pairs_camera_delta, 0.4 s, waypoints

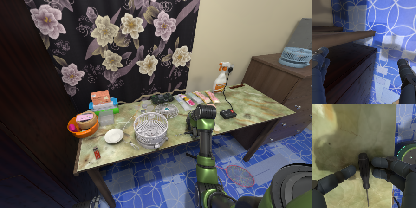R 215 176 815, 0 80 61, 25 59 -77, 26, tips 0 -22 129, 12 21 130, -12 22 131. L -318 599 725, -14 40 91, 23 90 -36, 126, tips 0 75 145, 12 -74 147, -12 -74 147. Camera 1354, 0 -80 -61

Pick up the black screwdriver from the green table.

R: position x=+0 y=+2 z=+1 rotation rx=-0.2 ry=+0.0 rz=+0.0 grip=-9 thumb thumb_x=+0 thumb_y=+4 thumb_z=+1 index index_x=+0 index_y=-5 index_z=+0 middle middle_x=+0 middle_y=-5 middle_z=+0 | L: position x=+0 y=+0 z=+0
